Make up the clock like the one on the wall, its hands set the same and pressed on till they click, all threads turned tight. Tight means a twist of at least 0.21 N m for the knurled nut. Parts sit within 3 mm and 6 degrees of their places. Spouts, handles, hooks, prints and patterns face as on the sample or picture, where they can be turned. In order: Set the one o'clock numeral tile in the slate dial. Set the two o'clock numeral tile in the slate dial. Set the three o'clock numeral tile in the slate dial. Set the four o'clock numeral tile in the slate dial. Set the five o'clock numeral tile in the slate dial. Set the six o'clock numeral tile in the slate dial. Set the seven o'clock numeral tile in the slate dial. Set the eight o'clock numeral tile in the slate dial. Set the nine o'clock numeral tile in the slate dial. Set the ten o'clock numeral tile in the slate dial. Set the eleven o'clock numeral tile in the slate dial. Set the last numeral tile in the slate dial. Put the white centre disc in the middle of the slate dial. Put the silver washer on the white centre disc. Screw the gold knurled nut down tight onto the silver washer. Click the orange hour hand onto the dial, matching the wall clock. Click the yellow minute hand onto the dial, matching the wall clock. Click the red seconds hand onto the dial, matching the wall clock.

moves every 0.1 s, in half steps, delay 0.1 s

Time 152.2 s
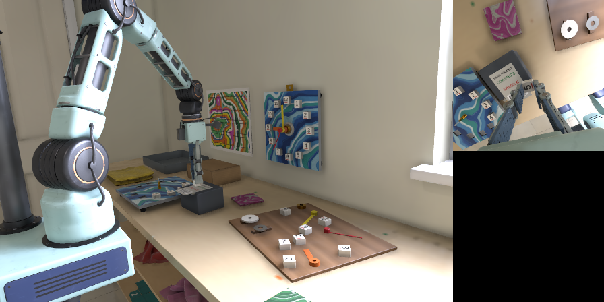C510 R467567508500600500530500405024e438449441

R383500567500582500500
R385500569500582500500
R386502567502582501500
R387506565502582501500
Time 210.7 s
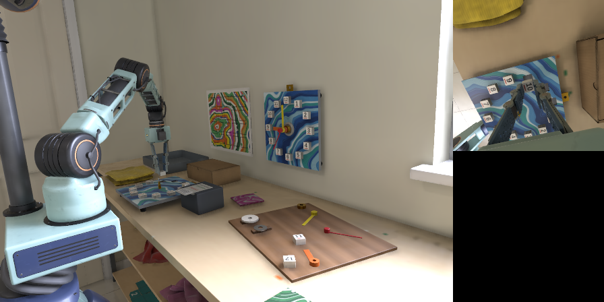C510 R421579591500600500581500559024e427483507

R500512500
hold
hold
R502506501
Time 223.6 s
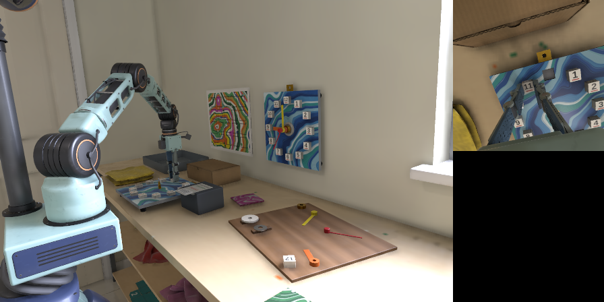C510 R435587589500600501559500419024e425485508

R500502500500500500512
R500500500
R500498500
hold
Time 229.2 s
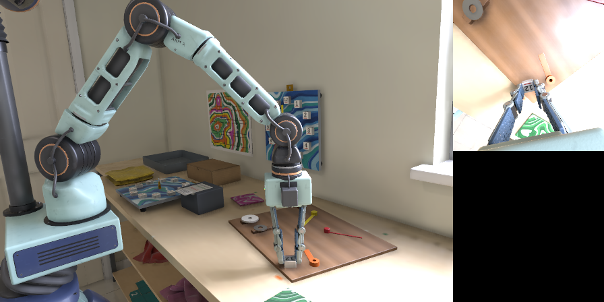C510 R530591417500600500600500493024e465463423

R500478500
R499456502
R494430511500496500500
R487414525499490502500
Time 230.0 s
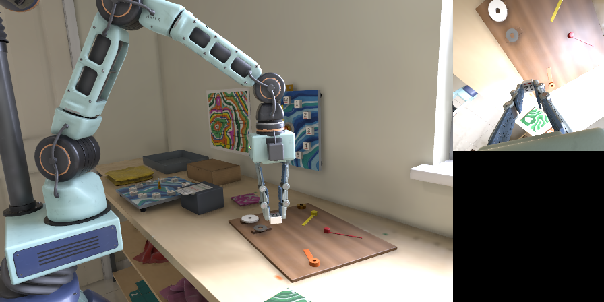C510 R523569431501600500599499512024e450452428

R442496618500452503500
R441500617502452501500
R442500615502452501500
R441500617502452501500
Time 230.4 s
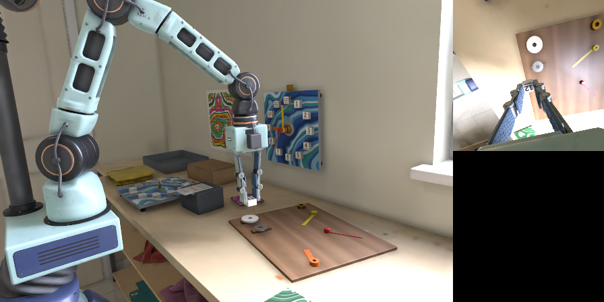C510 R510568456501600499588500547024e441448435

R442500618502452501500
R441500617502452501500
R441500617502452501500
R442500615502452501500
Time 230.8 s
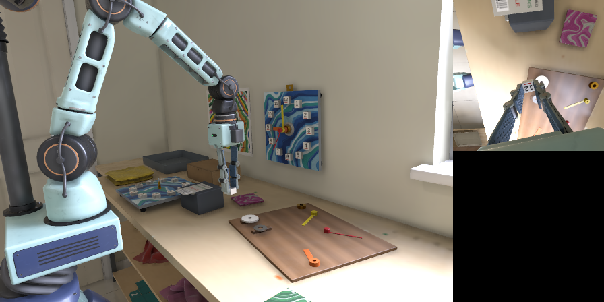C510 R496568482500600499566500575024e438447441

R444500617502452501500
R442500615502454501500
R442500615503454500500
R440500618503452500500
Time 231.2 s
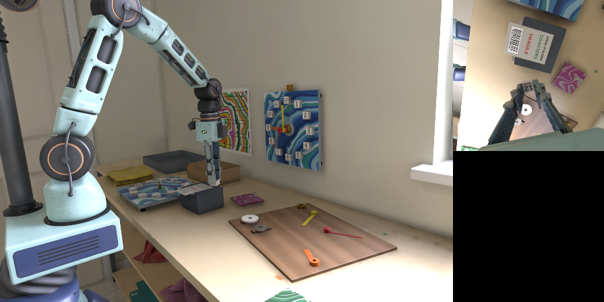C510 R483567507500600499534501594024e439448448

R442500618502452501500
R442500615500452500500
R441500617500452500500
R441500617503452500500
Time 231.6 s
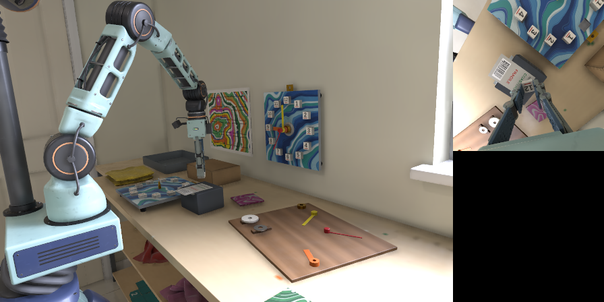C510 R470567533500600499498501600024e444453460

R442502618503452500500
R442502615502454501500
R441506617502454501500
R445516612503456500500
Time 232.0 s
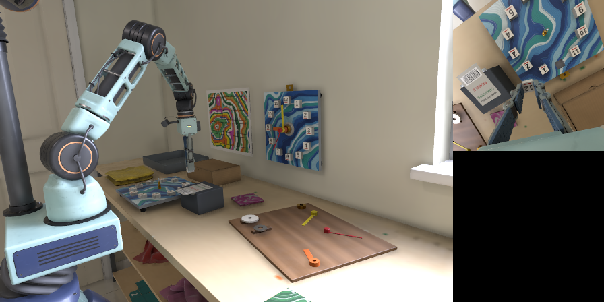C510 R457567558500600499463501593024e447463476

R450530599503466500500
R461542579503478500500
R477550551503488500500
R487550525503494500500
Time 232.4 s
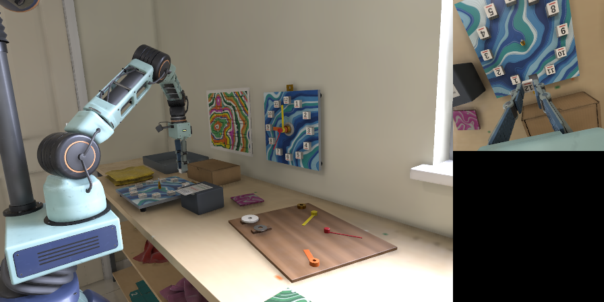C510 R447575578500600499443501582024e446477493

R495538509
R499524502
R500510500
R500504500
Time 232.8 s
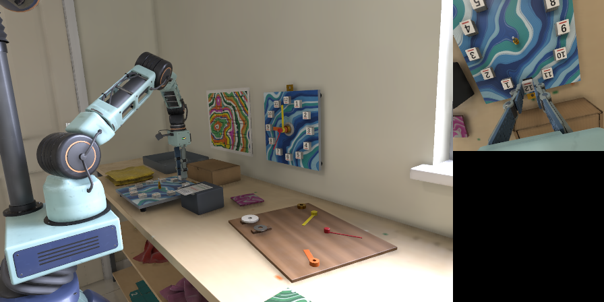C510 R446582580500600500442500581024e446482497

hold
hold
R503508500
R503516500500498500500
R502516501
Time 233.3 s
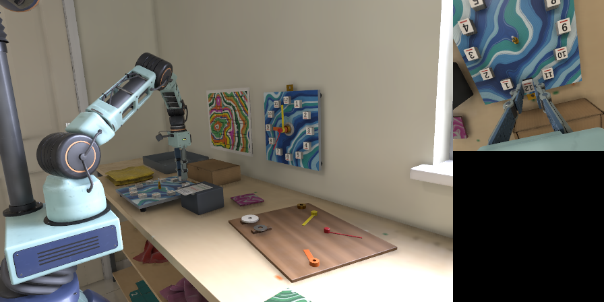C510 R446583580500600500442500581024e446482497

R500512500
R500508500
R500508500
R500516500
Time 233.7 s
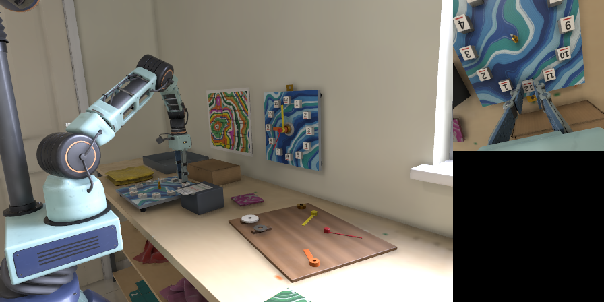C510 R446586580500600500441500581024e447483498

R500524500
R500528500
R500530500
R500532500
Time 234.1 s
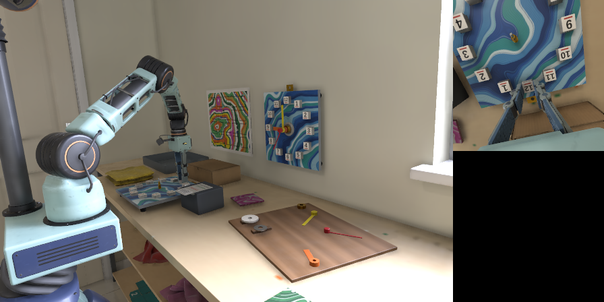C510 R446587580500600501441500581024e447484499

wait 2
R500516500
R500502500498500499512
R500500500
hold
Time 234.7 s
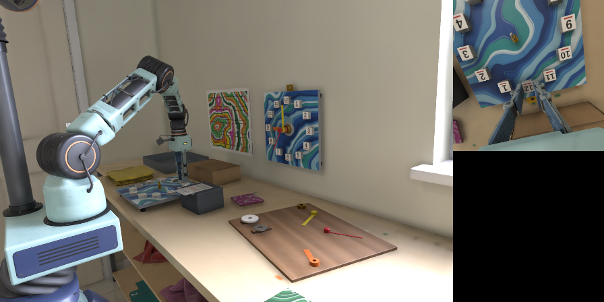C510 R446587580500600500441500581026e447484499

hold
R500494500
R501476498
R504454495500504500526
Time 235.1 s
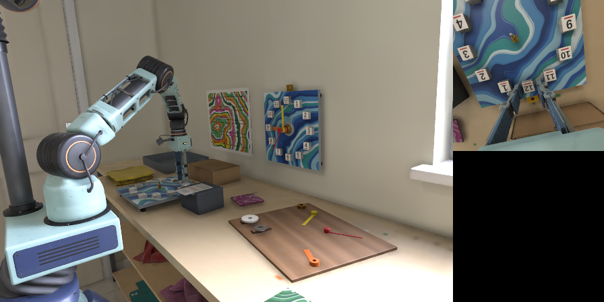C510 R446587580500600500441500581036e447484499

R515438479500518500500
R528432456500534500500
R543446435502554501500
R552466421500570500500
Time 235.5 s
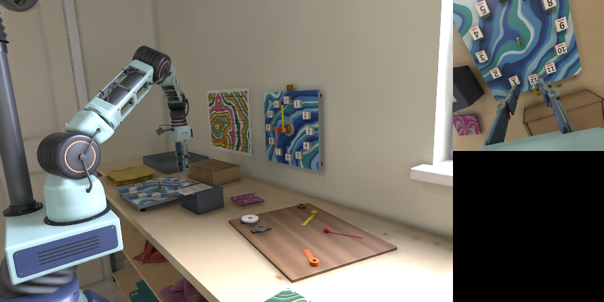C510 R449574575501600500452500588055e446476492

R556484412499578502500
R555494413499578502500
R556500412499580502500
R554500415497578500500
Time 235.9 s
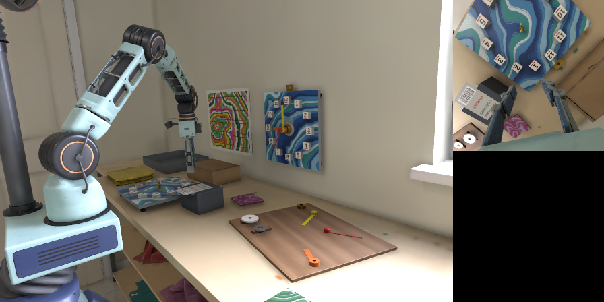C510 R461570557500600501507499600062e446463478

R555500413497578500500
R556500412500578500500
R556500412500578500500
R556498412497580500500
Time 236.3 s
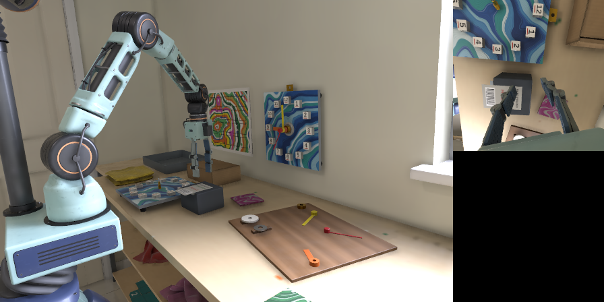C510 R474570538500600501562499579062e443456467

R557500415497580500500
R557500415498578499500
R555500413500578500500
R555500413500578500500
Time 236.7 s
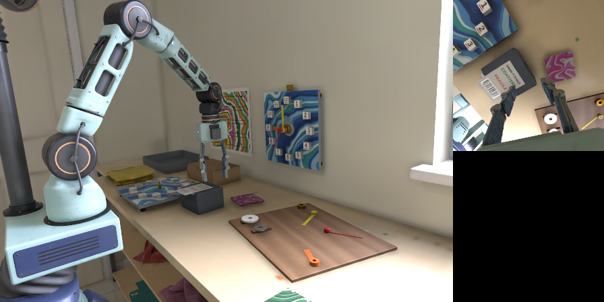C510 R486570519500600500596500529062e441452460

R556502412497578500500
R555502413497578500500
R556508412500580500500
R554514415500576500500
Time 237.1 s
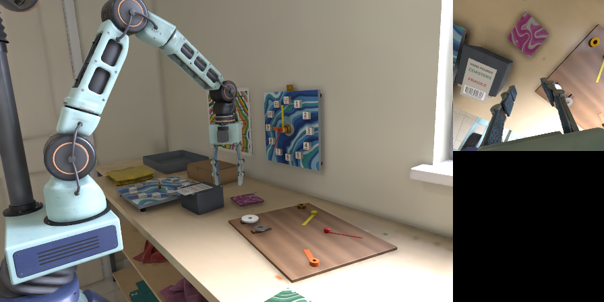C510 R499570500500600500595500470062e442451455

R550528422498568499500
R543540435498556499500
R528550456498538499500
R517552473498520499500
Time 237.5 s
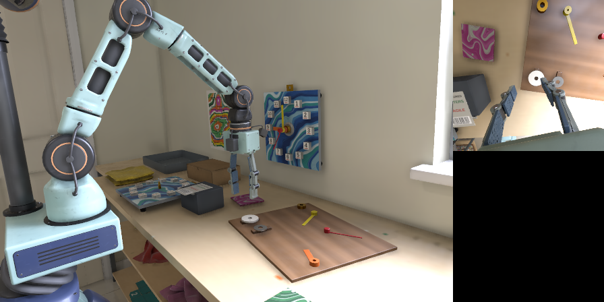C510 R510576483500600500568500427062e447453453

R507540488500508500500
R501526496500502500500
R499512502
hold
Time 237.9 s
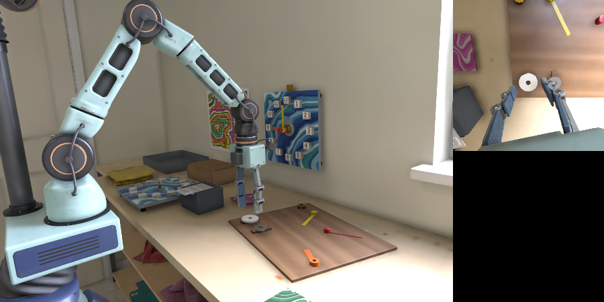C510 R512584479500600500560500420062e452456454

hold
hold
R500508500
R500520500
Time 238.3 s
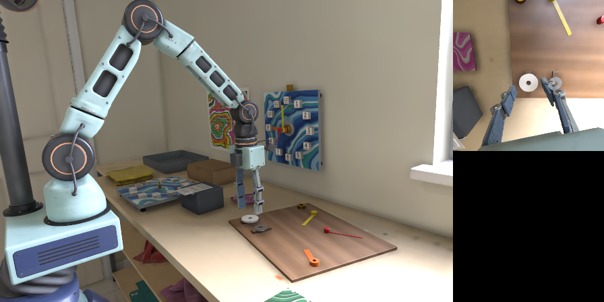C510 R512585480500600500561500420062e452456455

R500526500
R498524499
R500518500
R500512500
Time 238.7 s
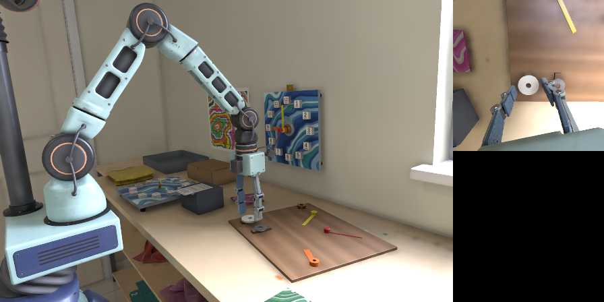C510 R512590480500600500561500420062e454458456

R500508500
R500504500500500500460
R500500500500500500460
R500500500500500500460
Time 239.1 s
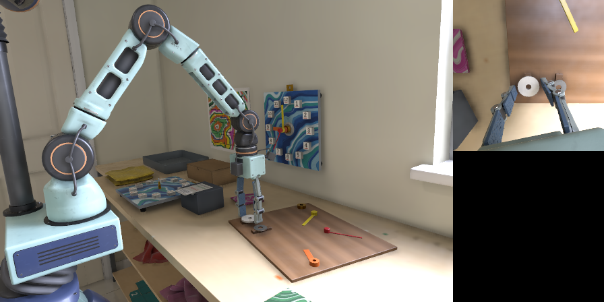C510 R512592480500600500561500420058e455459456

R500500500500500500460
R500500500500500500490
R500500500500500500490
R500496500500500500490
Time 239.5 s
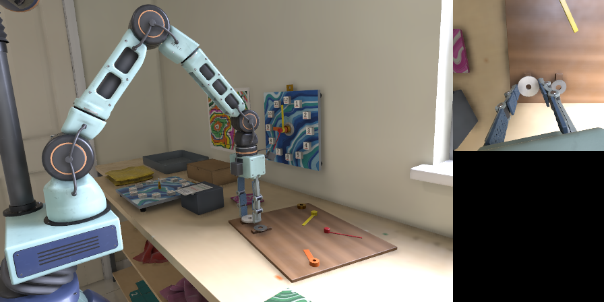C510 R512591480500600500561500420048e455459456

R500478500
R499454502
R491426508
R479412519
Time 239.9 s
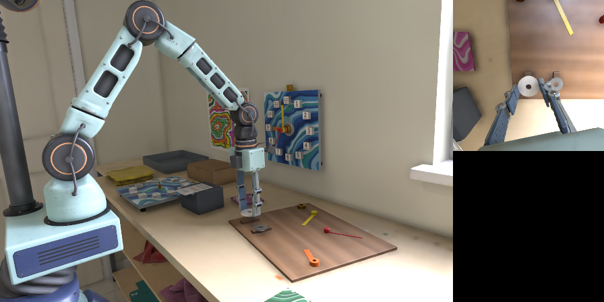C510 R511585480500600500561500420048e452457455

R454424547
R426448574
R411474590
R405492591
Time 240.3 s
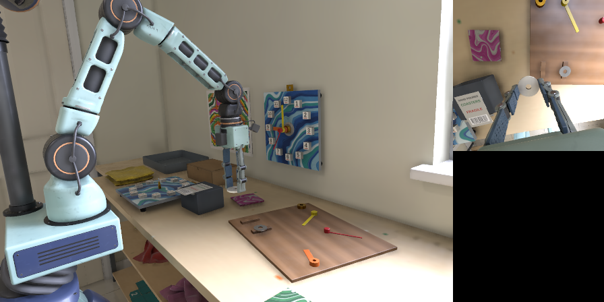C510 R499570492501600500561500420048e440450454

R406502593
R406502593
R404500595
R402500595
